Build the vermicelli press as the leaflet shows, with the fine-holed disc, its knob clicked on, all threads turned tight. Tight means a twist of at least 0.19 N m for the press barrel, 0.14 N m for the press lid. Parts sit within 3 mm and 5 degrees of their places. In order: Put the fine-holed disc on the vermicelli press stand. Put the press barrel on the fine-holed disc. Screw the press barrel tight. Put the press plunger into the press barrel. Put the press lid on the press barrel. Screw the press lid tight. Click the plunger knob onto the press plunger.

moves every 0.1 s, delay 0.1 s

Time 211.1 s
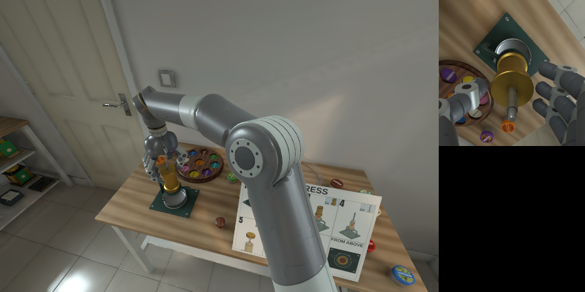C538 R452632373500600500417500444069t500453676i530544678m500545678r470544678e522551304

R499500500500450501500
R500500500500450500500
R500500500500450500500
R500499500500452500500
R500499500500468500500
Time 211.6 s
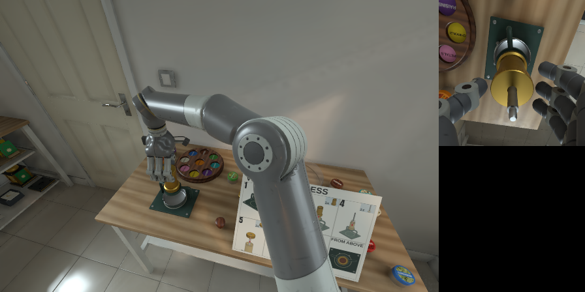C538 R452632373500600500508500400069t500453676i530544678m500545678r470544678e526553308

R499500500500485500500
R500501500500492500500
R500500500500494500500e505502505
R500500499499494500500e508506510
R500501499499494500500e513510515
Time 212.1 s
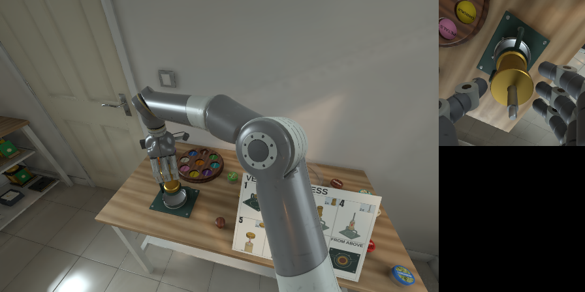C538 R452632373501600500527500404069t500453676i530544678m500545678r470544678e527553310

R500501500500493500500e517514520
R500502499500493500500e519521527
R500500499500493500500e521529532
R501497502500495501500e517526526
hold
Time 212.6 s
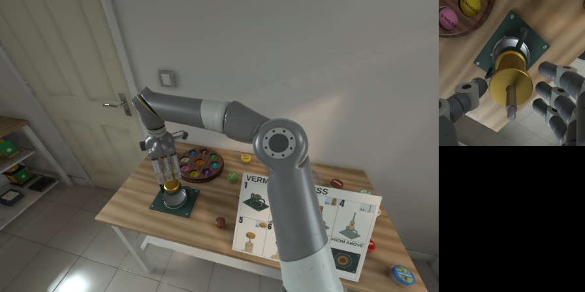C538 R452632373500600500540500408069t500453676i530544678m500545678r470544678e538566325

R500499499500500500500
hold
R500500500
Rt500508500i500492500m500491500r500492500
R500500500500501500500t500512500i500488500m500488500r500488500
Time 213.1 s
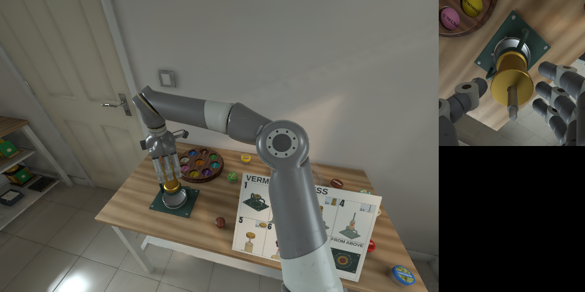C538 R452632373500600500540500408068t500453676i530544678m500544678r470544678e538566325

R500500500500502500500t500512500i500488500m500488500r500488500
R500500500500502500500t500500499i500501500m500499500r500501500
R500500500500505500500t500509498i500499499m500494498r500499499
R500500500500509500500t500520494i500494498m500488497r500494498
R500500500500517500500t500528492i500487497m500483496r500487497e501501501
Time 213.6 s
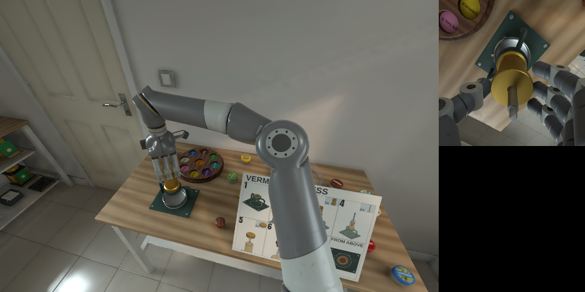C538 R452632373500600500534500406055t500460676i530535678m500539678r470535678e538566325

R500499499500528500500
R501499498500538500500t500527492i500490498m500477495r500490498e497491492
R500500497500546499500t500528491i500491498m500474494e490481481
R500500497500550499500e483474473
R500499497501550500500i500493498
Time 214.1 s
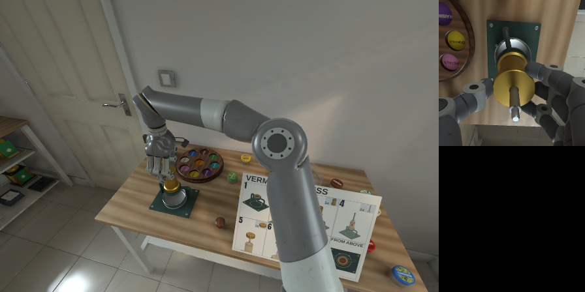C538 R452632374501600499459500409053t500464675i530526676m500540678r470525676e533559318

R500499497501550500500
R499499498500549500500
R499499498500549500500
R499499498501549499500
R498500498500549499500
